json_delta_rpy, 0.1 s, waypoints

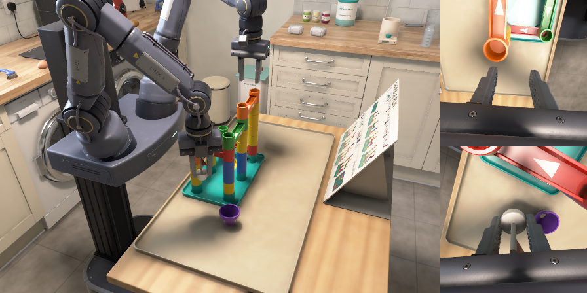R 405 -186 156, 0 0 -100, 86 50 0, 32. L 430 137 309, 0 0 -100, -100 1 0, 42. Base. Camera 772 -901 761, -33 77 -55, 92 39 -2

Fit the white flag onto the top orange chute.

{"right": {"position": {"x": 5.2, "y": 9.3, "z": 32.9}, "rotation": {"roll": 0.0, "pitch": 0.1, "yaw": -2.7}, "grip": 0.20}, "left": {"position": {"x": -10.5, "y": 40.1, "z": -9.5}, "rotation": {"roll": 0.3, "pitch": 0.1, "yaw": 0.2}}, "base": {"forward": 0.0, "left": 0.2, "turn_left": 0.0}}
